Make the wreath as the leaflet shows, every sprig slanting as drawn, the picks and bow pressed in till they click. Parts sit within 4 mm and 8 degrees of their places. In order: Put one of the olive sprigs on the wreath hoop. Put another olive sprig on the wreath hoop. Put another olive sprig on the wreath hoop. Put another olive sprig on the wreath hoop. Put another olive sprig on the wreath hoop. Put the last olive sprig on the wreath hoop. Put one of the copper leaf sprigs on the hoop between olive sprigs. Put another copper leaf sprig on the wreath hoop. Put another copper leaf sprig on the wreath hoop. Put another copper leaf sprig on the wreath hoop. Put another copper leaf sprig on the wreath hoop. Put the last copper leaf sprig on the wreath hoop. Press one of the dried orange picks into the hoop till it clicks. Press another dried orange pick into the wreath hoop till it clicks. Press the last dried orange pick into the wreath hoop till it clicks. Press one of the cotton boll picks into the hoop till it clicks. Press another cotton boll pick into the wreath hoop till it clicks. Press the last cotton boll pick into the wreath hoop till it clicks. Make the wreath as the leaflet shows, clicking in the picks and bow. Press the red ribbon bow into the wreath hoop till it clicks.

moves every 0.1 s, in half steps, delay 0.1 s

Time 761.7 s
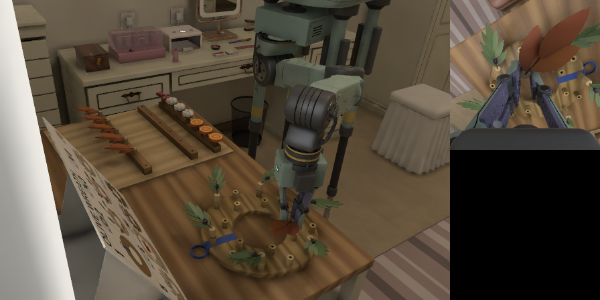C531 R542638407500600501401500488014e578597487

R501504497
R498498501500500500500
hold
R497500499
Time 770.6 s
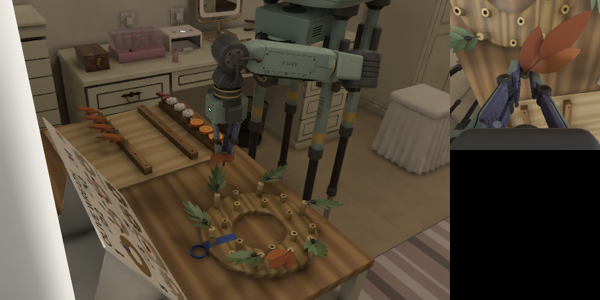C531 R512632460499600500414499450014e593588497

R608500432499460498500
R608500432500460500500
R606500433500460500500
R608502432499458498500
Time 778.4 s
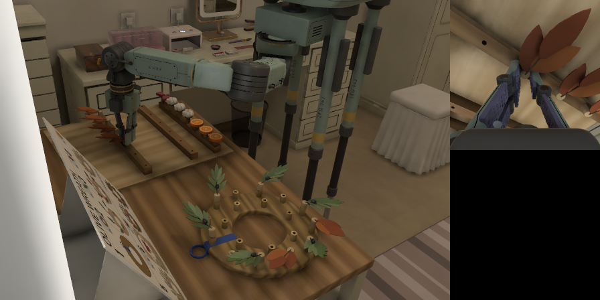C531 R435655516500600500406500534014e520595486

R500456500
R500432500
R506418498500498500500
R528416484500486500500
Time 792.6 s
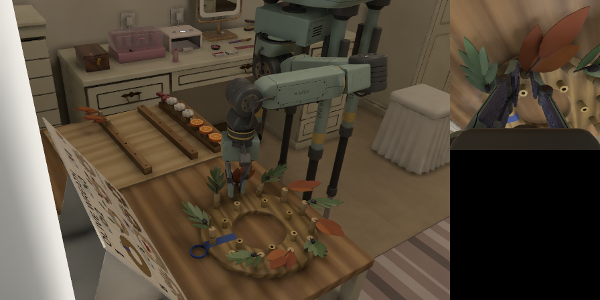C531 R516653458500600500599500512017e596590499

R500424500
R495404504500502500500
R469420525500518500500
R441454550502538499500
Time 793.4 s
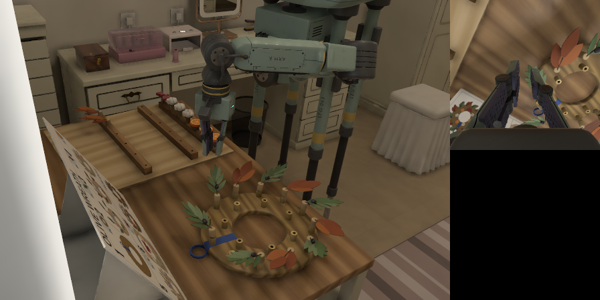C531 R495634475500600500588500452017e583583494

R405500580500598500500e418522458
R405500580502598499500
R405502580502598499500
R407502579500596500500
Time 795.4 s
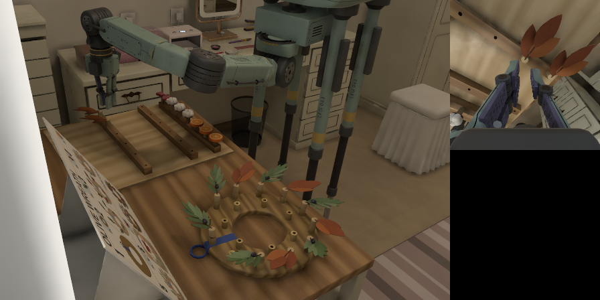C531 R415640544500600500406500535017e493596501

R499506498500498500507
R500534500
R502564499
R502568499
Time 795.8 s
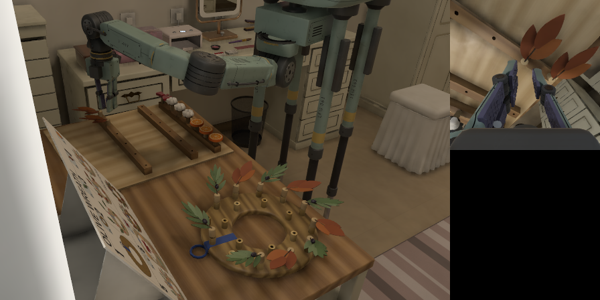C531 R415647544500600500406500534024e493599500

R502552499
R502530499
R500520500
hold
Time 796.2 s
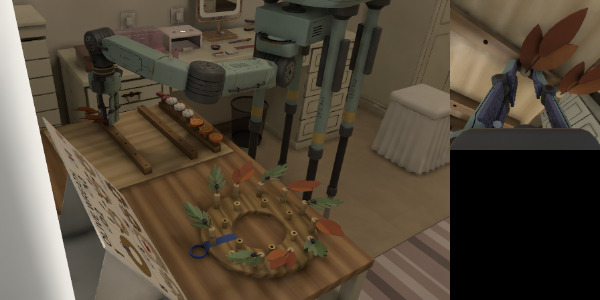C531 R415655544500600500406500534024e493603499

R500502500
hold
hold
R500500500500500500476
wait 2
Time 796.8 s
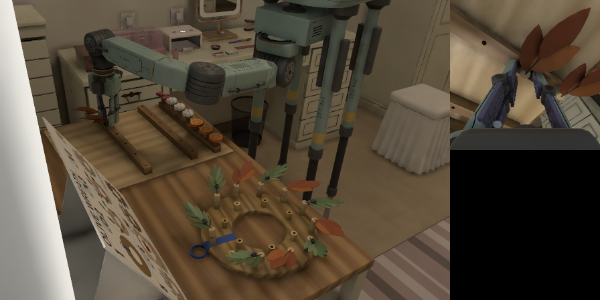C531 R415655544500600500406500534021e493603499

hold
hold
hold
hold
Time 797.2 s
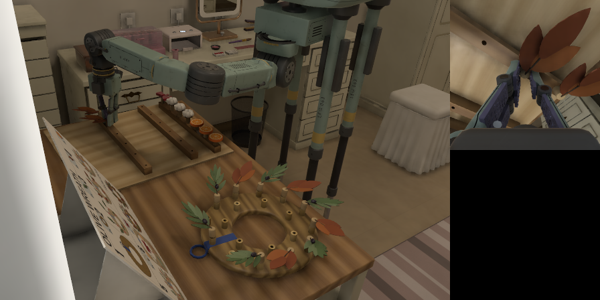C531 R415655544500600500406500534014e493603499

hold
R500488500
R500468500
R500442500
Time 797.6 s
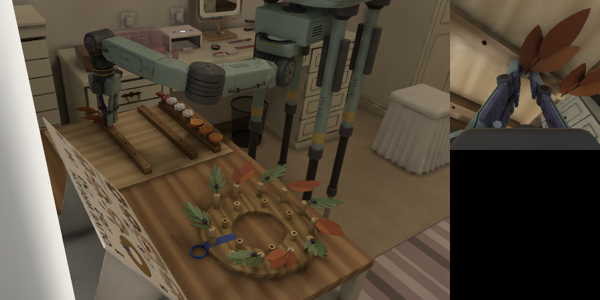C531 R415654544500600500406500534014e493602499

R500420500
R507416491500492500500
R520428475500474500500
R536448451500448500500
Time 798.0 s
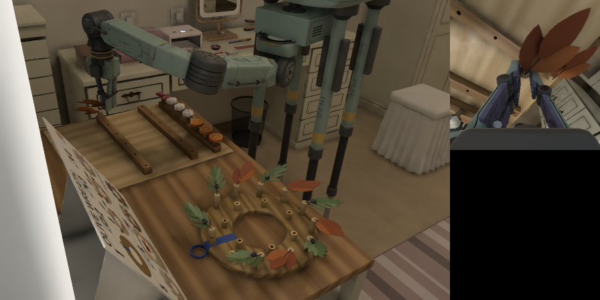C531 R416638543500600500405500530014e495593500

R552468431500424500500
R561484421500408500500
R563496420500404500500
R564500418499402498500
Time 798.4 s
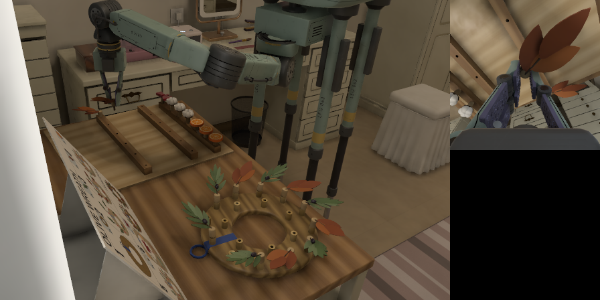C531 R427632529499600500403499474014e511588492

R563500416499402498500
R563500416502400499500
R564500418500402500500
R564500418500402500500
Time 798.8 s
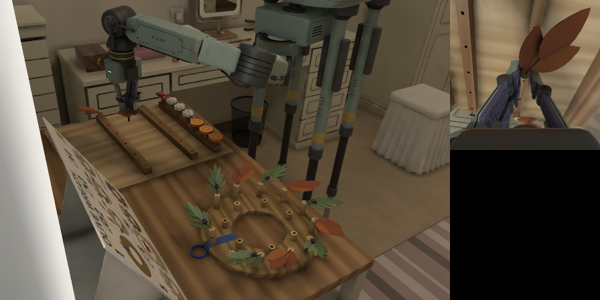C531 R440632511500600500444500417014e529585487

R564500418500402500500
R562500419500404500500
R564500418499402498500
R564500418499402498500e563508496
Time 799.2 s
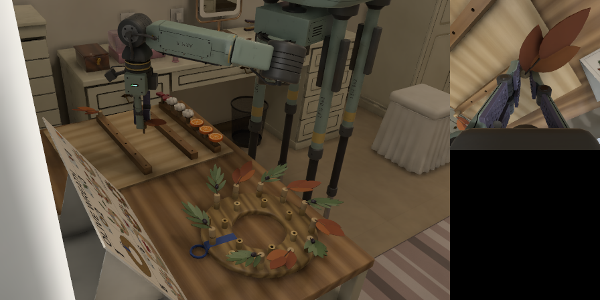C531 R454632494500600500513500401014e546581487

R562498419500404500500e558520494
R561500417500402500500e556506501
R563500420499404498500
R563500420497404499500
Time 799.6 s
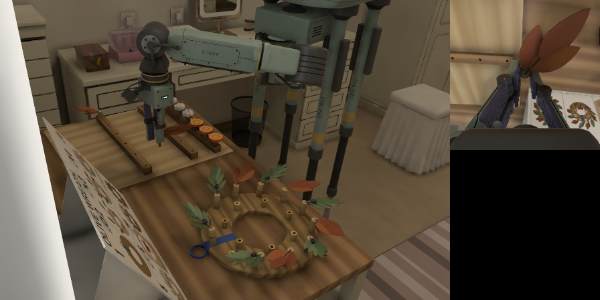C531 R467632476500600501575501434014e557582487

R564500418498402501500e545506505
R562500419498404501500e539516501
R564502418500402500500e532506504
R562500419499402498500
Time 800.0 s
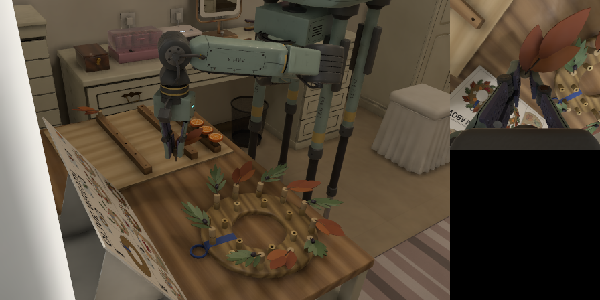C531 R481632459500600500600500499014e566583488

R564500418499402498500
R562504419498404501500
R562514419498402501500
R551524434498414501500
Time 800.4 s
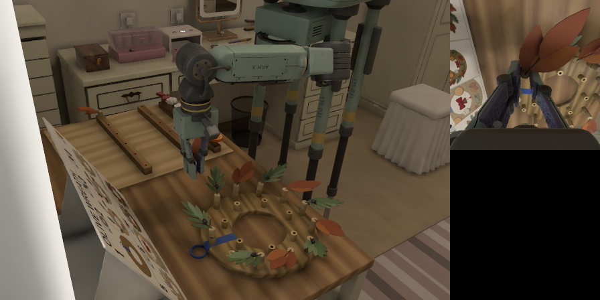C531 R494633441500600500576500565014e570581490

R534536456499430498500
R517534478499454498500
R505518491
R502504499498496501500
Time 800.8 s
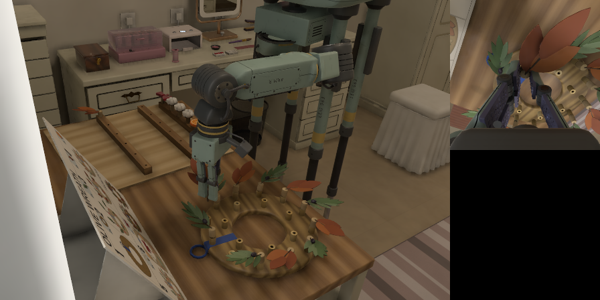C531 R500639433500600500541500591014e570583489

hold
hold
R498520501500498500500
R499542503
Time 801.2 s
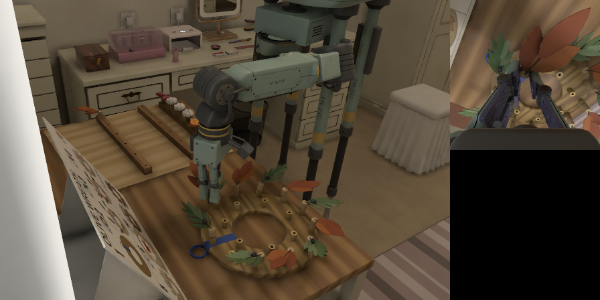C531 R500640433500600500540500592014e571583489

R500546500500498500500
R502536499
R500524500
R501518502
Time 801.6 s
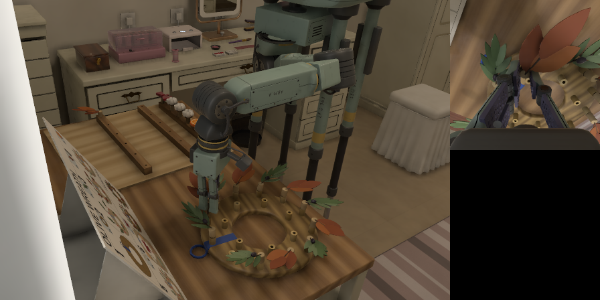C531 R500648433500600500538500592014e572586488

R500516500
R500516500
R500520500
R501522502
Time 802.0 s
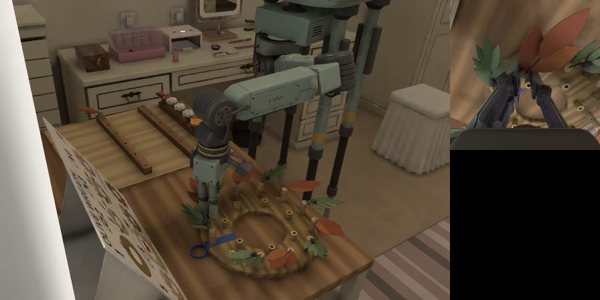C531 R500652433500600500538500592014e572588488

R501516502
R500514500
hold
hold
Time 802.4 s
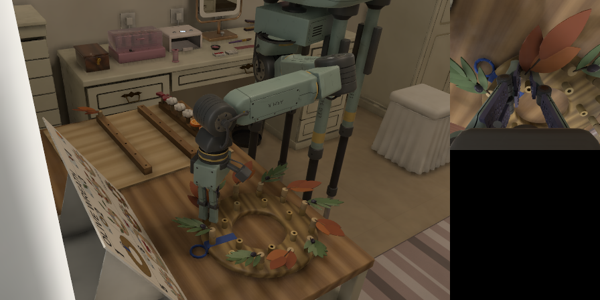C531 R501654433500600500538500592014e573589488

R498502501500500500510
R498502501500500500503
R500490500
R500470500
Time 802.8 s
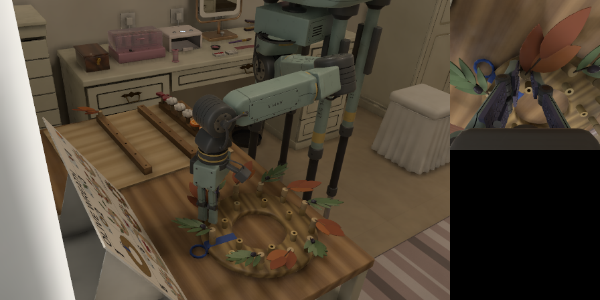C531 R500654433500600500538500592017e572588488

R500438500
R500408500e490470508
R489410515500510500500e493488503
R468440543502526499500e493498499
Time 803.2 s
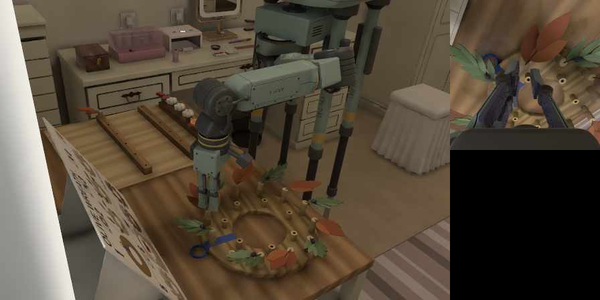C531 R500639434500600499539501592017e571584489

R447474567502550499500
R434492583500576500500
R431498591500594500500
R432500588502598499500
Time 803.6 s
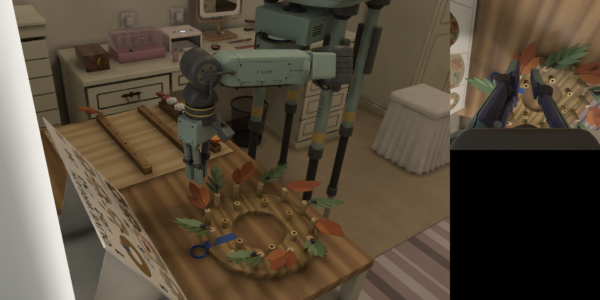C531 R489634448500600499573501568017e569584488

R429500591502600499500
R430500589502598499500
R431500591500598500500
R432502588500596500500
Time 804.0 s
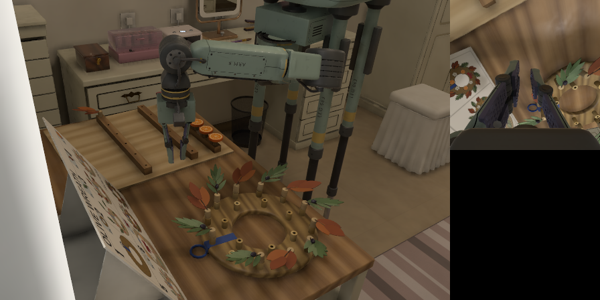C531 R474634467500600500600500501017e561586486

R430500589502596499500
R430500589502596499500
R432500588503596501500
R432500588503598501500
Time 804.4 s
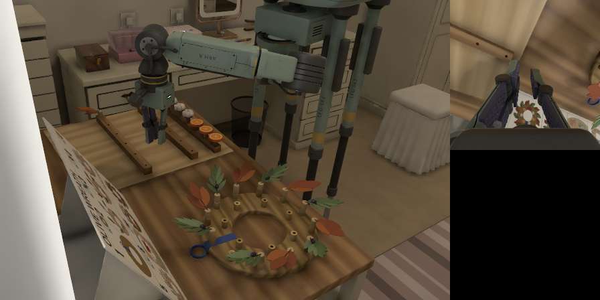C531 R460634487500600499576499435017e547588484

R432500588500596500500
R429500591500598500500
R430500589500598500500
R432500588500596500500
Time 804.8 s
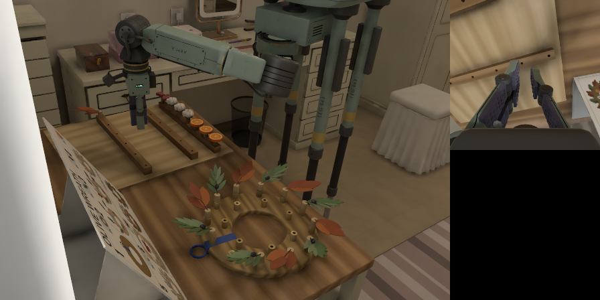C531 R445634505500600500515500401017e529591485

R433500590500598500500
R432500588503596501500
R430502589503596501500
R432502586500596500500e416496543
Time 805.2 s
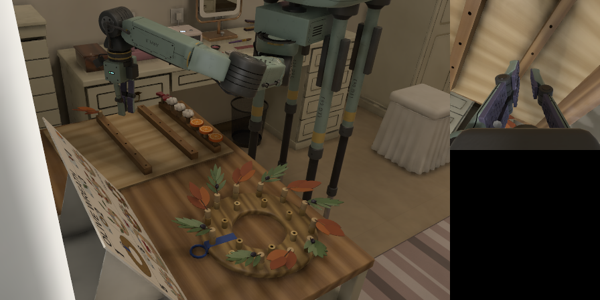C531 R431634525500600500446500416017e509593491

R432500588500596500500e416496549
R433498590501596502500
R432504588501598502500
R432512588501600502500
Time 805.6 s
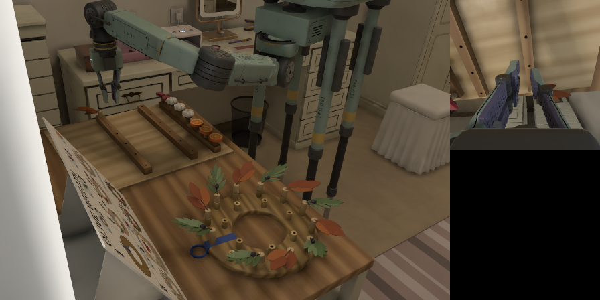C531 R417634543501600500404501471017e491593503

R442522575500588500500e438508555
R459534553501572502500e462496539
R478530526501546502500
R492514507
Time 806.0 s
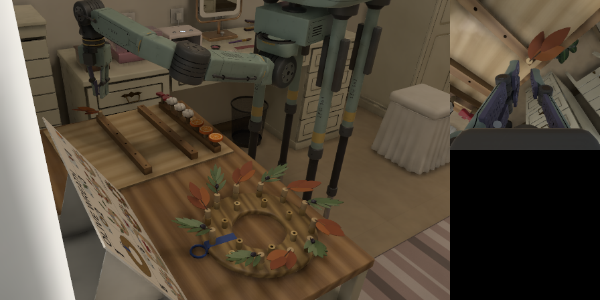C531 R406639558501600500404501529017e481594512

R498504501501504502500
hold
hold
R502534499500500500507
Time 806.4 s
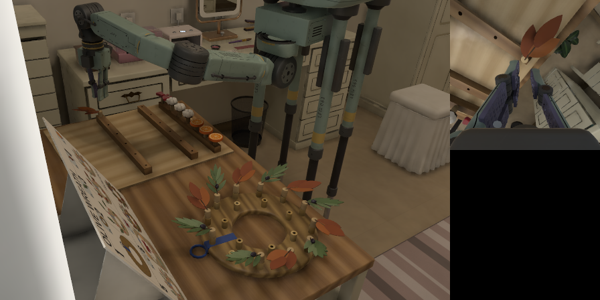C531 R405640558500600500406500534017e481595512

R502566499
R502572499
R499550498
R500532500
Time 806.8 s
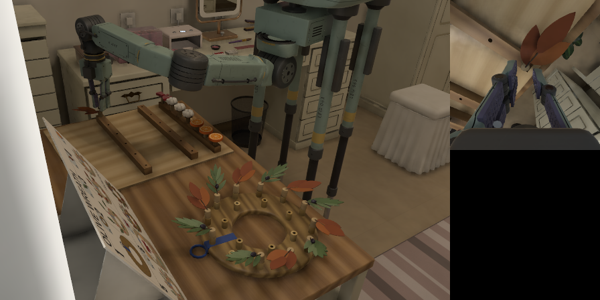C531 R406652558500600500406500534024e481601510

R500520500
hold
R500502500
hold
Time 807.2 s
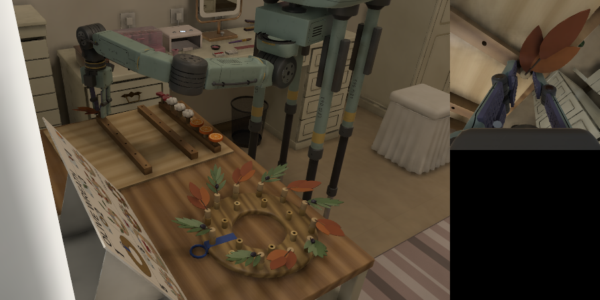C531 R406655558500600500406500534024e482602509

hold
R500500500500500500476
hold
hold
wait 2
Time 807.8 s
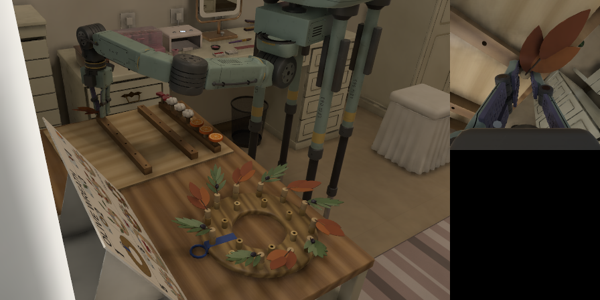C531 R406655558500600500406500534014e482602509

hold
hold
hold
R500488500
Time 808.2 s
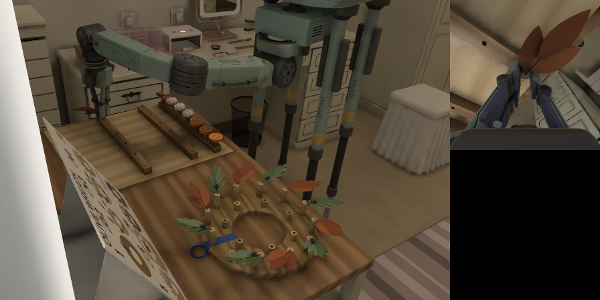C531 R406655558500600500406500534014e482602509

R500468500
R500444500
R500422500
R509416490500490500500
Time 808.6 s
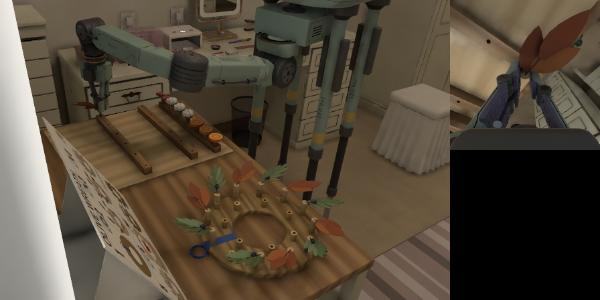C531 R406647558500600500406500534014e482597511

R524422469500472500500
R543446441500446500500
R557468418500418500500
R566488408499402498500
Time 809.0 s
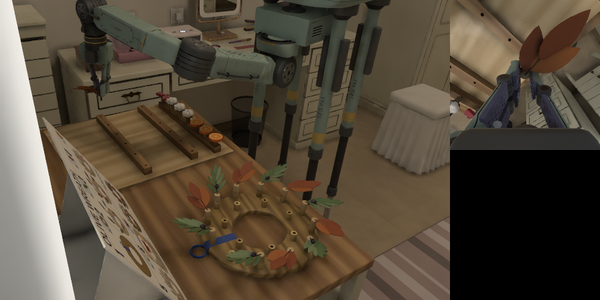C531 R412633549499600500400499506014e492589504

R568496403499396498500
R569500405502396499500
R568502403502396499500
R570500402500396500500
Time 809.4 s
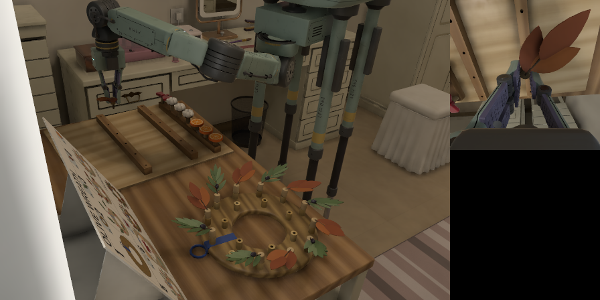C531 R426632529499600500423500436014e511585493

R569500405499398498500
R569500405499396498500
R569500405500396500500
R570500407500398500500e581506482
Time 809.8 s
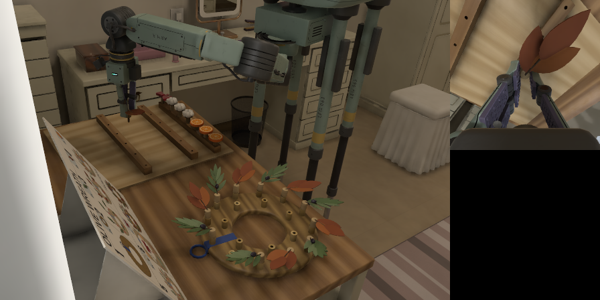C531 R441632509500600500488500401014e531581489

R570500402500396500500e577516482
R568502403500396500500
R567500406499396498500
R568498407499398498500e564494504
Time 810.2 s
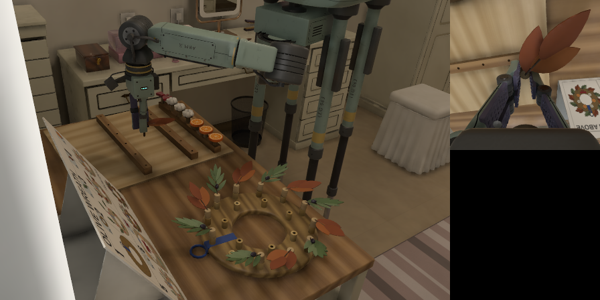C531 R455632488499600500560500420014e547581487

R570500402500396500500e559514497
R570500402500396500500e555510501
R569500405500396500500e547492509
R569500405497396499500e541486511
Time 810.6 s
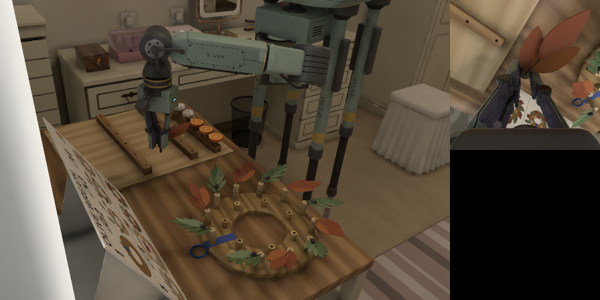C531 R470632468500600501598500483014e559582487

R571500404499396498500
R567500406500398500500e526500505
R567500406498398501500e521516498
R569500405497396499500e514514498
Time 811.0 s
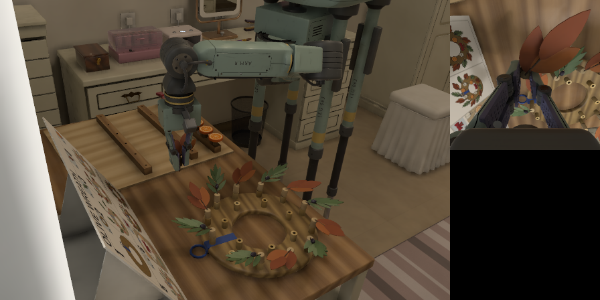C531 R484632448500600501583500556014e565582488

R569500405499396498500
R569500405499396498500
R567500406497398499500
R565504406497400499500
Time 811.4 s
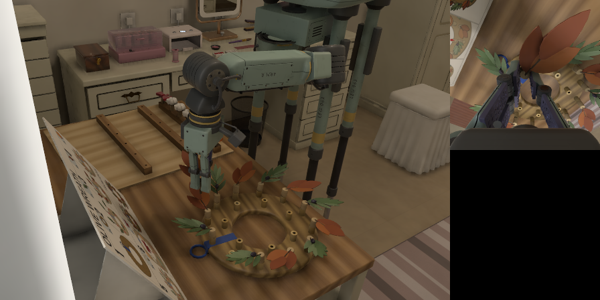C531 R501632425500600501512499599014e564583488

R567510406497398499500
R557524418497406499500
R538540446497424499500
R518538471497450499500
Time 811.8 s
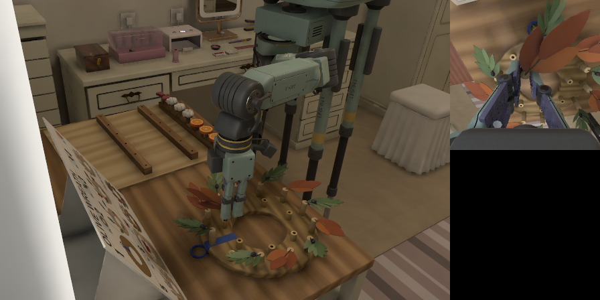C531 R512635410500600501453499588014e559587485

R504518490497480499500
R499504498
R498500501500500500500
hold
